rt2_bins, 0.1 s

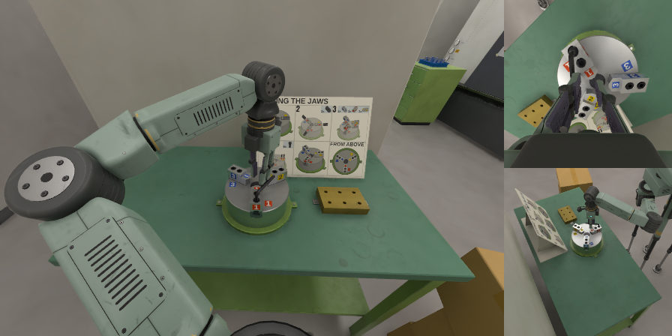R 647 95 177, 0 0 -100, 39 92 0, 24. Base. Camera 239 20 529, 76 18 -63, 23 -97 0

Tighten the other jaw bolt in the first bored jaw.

0 125 124 129 128 128 128 204 128 128 128
